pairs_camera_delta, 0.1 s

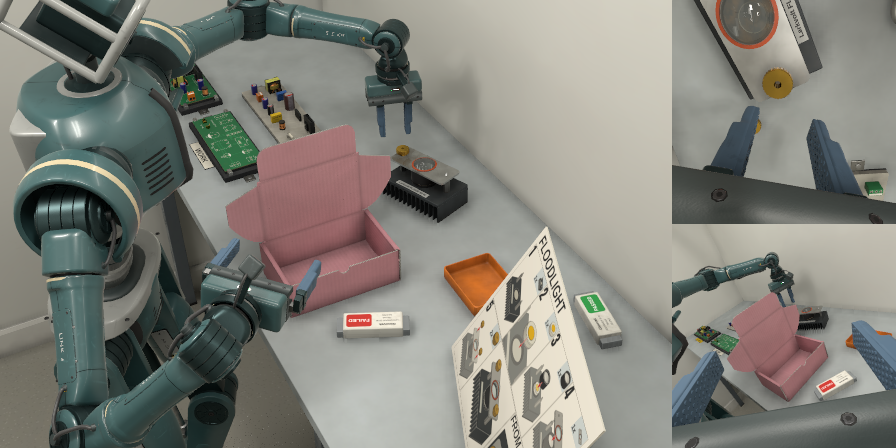R -86 49 1370, 32 -50 80, 94 24 -22, 110. L 124 -200 2085, 7 80 60, -99 13 -6, 42. Base. Camera 1267, -7 -79 -61

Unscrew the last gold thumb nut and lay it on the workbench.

R: position x=+0 y=+0 z=+0 | L: position x=+8 y=+1 z=-15 rotation rx=+1.5 ry=+18.4 rz=+13.7 | base forward=+0 left=+0 turn_left=+0.0
